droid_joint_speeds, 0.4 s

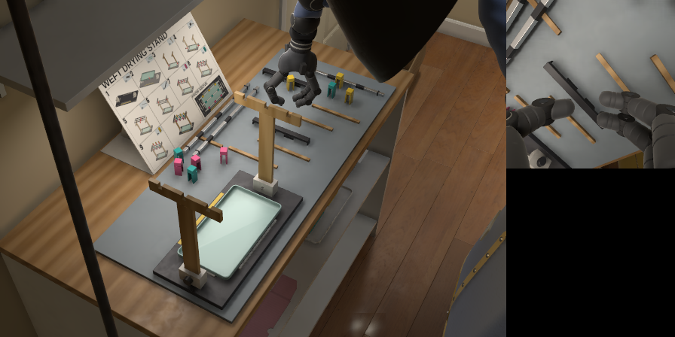R joints 120 61 -125 99 -71 19 -92, 751 -482 94, 4 17 -98, -77 -63 -14, 29, tips 0 -32 159, 15 20 160, -15 20 160. Torso joints 627. Base. Camera 248 908 1318, 29 -64 -71, -91 -41 0

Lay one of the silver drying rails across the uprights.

[0.03, 0.04, -0.05, -0.14, -0.07, 0.00, -0.42, 0.88, 0.000, 0.018, 0.000, 0.000, -0.004, -0.001, 0.000, -0.005, 0.000, 0.000, 0.000, 0.000, 0.000]
